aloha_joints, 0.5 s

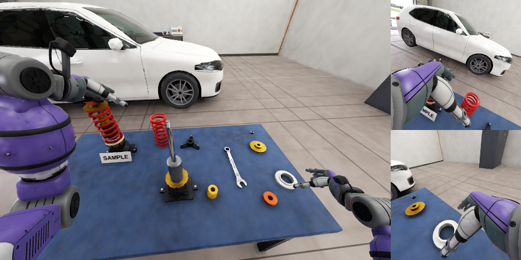R joints 25 39 6 104 33 -48 63, 537 -365 777, 43 46 -78, 73 -68 0, 71, tips 15 -12 123, 15 104 124, 6 44 75, -10 40 67. L joints 61 32 17 128 27 -107 71, 528 342 1070, 58 -40 -70, -57 -82 0, 96, tips 15 12 123, 21 -106 124, 4 -106 125, -13 -107 122. Torso joints 377. Base. Camera 186 15 1266, 75 14 -65, 18 -98 0
[1.069, 0.562, 0.288, 2.241, 0.473, -1.874, 1.246, 1.00, 0.015, 0.012, 0.123, 0.021, -0.106, 0.124, 0.004, -0.106, 0.125, -0.013, -0.107, 0.122, 0.428, 0.689, 0.106, 1.809, 0.568, -0.831, 1.106, 0.74, 0.015, -0.012, 0.123, 0.015, 0.104, 0.124, 0.006, 0.044, 0.075, -0.010, 0.040, 0.067, 0.377, 0.000, 0.000, 0.000]

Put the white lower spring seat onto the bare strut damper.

[1.069, 0.562, 0.288, 2.241, 0.473, -1.874, 1.246, 1.00, 0.015, 0.012, 0.123, 0.021, -0.106, 0.124, 0.004, -0.106, 0.125, -0.013, -0.107, 0.122, 0.423, 0.507, 0.132, 1.870, 0.250, -0.928, 1.277, 0.74, 0.015, -0.012, 0.123, 0.015, 0.106, 0.124, 0.006, 0.044, 0.075, -0.010, 0.039, 0.067, 0.377, 0.000, 0.000, 0.000]
